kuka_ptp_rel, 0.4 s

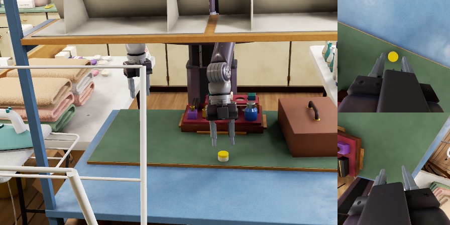R joints 4 21 56 67 0 35 -35, 468 -218 158, 1 0 -100, 52 -86 0, 45. L joints -11 83 2 45 -16 31 36, 679 99 74, 35 7 -93, 21 -98 0, 46. Torso joints 837. Base. Camera 1955 171 750, -90 -17 -40, -16 98 -6

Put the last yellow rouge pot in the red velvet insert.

L: PTP_REL {A1 -0.02, A2 1.45, A3 -0.55, A4 -1.55, A5 -0.20, A6 0.59, A7 -0.28}
